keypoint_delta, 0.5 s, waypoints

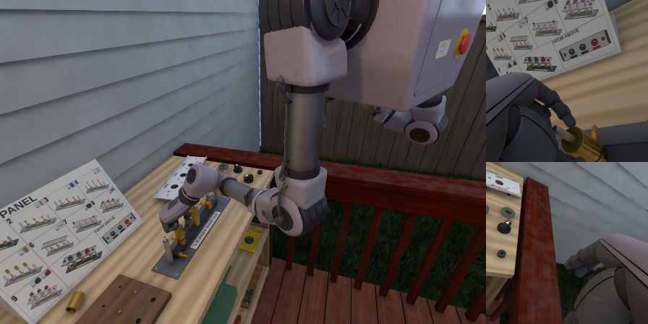R 285 400 1038, 0 100 0, -64 0 77, 96, tips 15 -12 123, 26 105 124, 5 106 125, -16 106 122, -40 102 103. L -239 584 611, 1 100 1, 100 -1 9, 22, tips 15 -21 124, 23 -72 125, 5 -43 74, -11 -40 66, -27 -37 60. Base. Camera 686, -2 49 87, 100 4 0

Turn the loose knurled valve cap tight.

R500500500t500500500 L505499502470501530528500468t500500500i500500500m500500500r500500500l500499500 B500500500
